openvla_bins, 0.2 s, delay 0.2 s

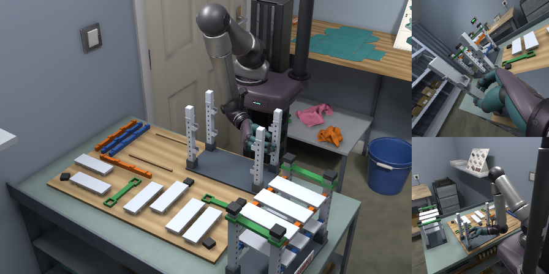R 219 24 1481, 87 41 -27, -47 54 -70, 15, tips 15 31 124, 24 61 125, 6 62 125, -10 43 56, -22 42 51. Base. Camera 969, -2 -83 -55

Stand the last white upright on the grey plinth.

128 128 128 128 128 128 74 128 123 128 128 133 128 128 133 128 128 127 130 128 128 129 128 128 128
